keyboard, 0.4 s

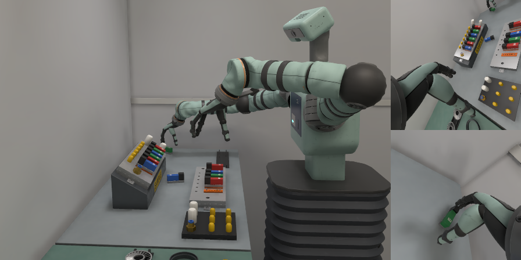R -133 486 1841, 1 100 -1, -78 2 63, 80, tips 12 -7 104, 17 86 105, 3 86 105. L 43 251 1023, 0 100 0, 84 0 -54, 81, tips 13 10 103, 18 -89 104, 3 -90 105. Base. Camera 549, 0 22 97, 100 0 0

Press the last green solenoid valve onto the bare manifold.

R> a13 f3 w22 e4
